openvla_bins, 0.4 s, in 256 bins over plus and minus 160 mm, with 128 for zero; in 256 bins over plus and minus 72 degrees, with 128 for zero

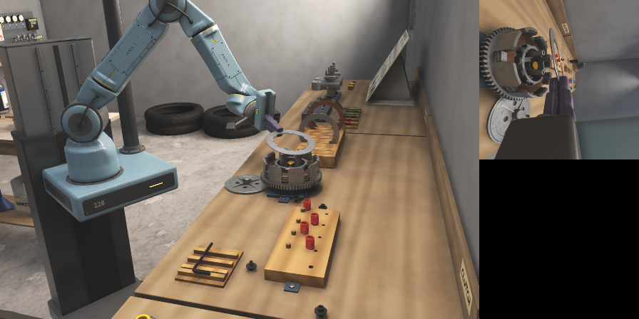R 95 -73 1111, 44 49 -75, 5 -85 -53, 1. Base. Camera 460, -5 -93 -35

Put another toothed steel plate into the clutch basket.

129 136 130 128 129 129 0 128 128 128
